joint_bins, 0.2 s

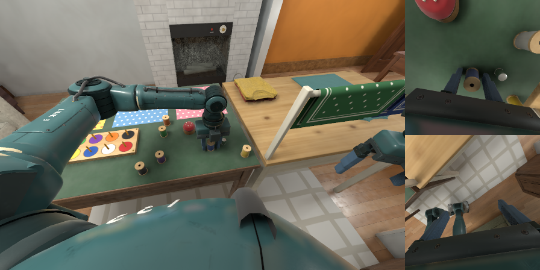R joints -28 119 22 121 109 -70 40, 369 -326 917, 0 0 -100, 0 -100 0, 110. L joints 79 27 -91 97 80 -86 95, 446 78 797, -1 1 -100, 42 -91 -1, 45. Torso joints 316. Base. Head 15 48. Camera 105 20 1242, 65 17 -74, 26 -97 0

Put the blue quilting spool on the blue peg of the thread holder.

128 128 128 128 128 128 128 255 128 128 128 128 128 128 128 97 128 128 128 128 128 128
